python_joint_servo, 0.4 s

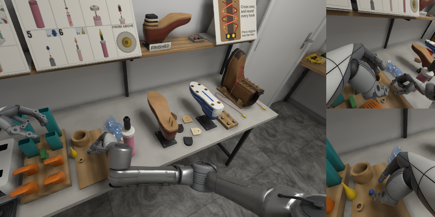R joints 46 5 -55 91 -6 -77 118, 684 156 60, 35 62 -71, 87 -49 0, 14, tips 15 29 135, 16 72 136, 7 47 81, -11 44 72. L joints 86 80 -81 88 146 -48 4, 678 296 261, -24 -67 -70, -94 34 0, 38, tips 14 -24 134, 26 -78 135, 7 -78 135, -11 -44 71. Torso joints 626. Base. Camera 176 118 713, 64 -37 -67, -44 -89 7
right.servo_j([0.798, 0.086, -0.958, 1.596, -0.097, -1.342, 2.058])
right.gripper.move(0.014)
right.move_thumb(0.015, 0.029, 0.135)
right.move_index(0.016, 0.072, 0.136)
right.move_middle(0.007, 0.047, 0.081)
right.move_ring(-0.011, 0.044, 0.072)
left.servo_j([1.505, 1.398, -1.408, 1.538, 2.551, -0.836, 0.071])
left.gripper.move(0.038)
left.move_thumb(0.014, -0.024, 0.134)
left.move_index(0.026, -0.078, 0.135)
left.move_middle(0.007, -0.078, 0.135)
left.move_ring(-0.011, -0.044, 0.071)
torso.move(0.626)
base.move(0.000, 0.000, 0.000)

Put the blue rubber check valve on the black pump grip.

right.servo_j([0.799, 0.080, -0.960, 1.576, -0.101, -1.328, 2.061])
right.gripper.move(0.015)
right.move_thumb(0.015, 0.029, 0.134)
right.move_index(0.016, 0.073, 0.136)
right.move_middle(0.006, 0.047, 0.081)
right.move_ring(-0.011, 0.044, 0.071)
left.move_thumb(0.014, -0.023, 0.134)
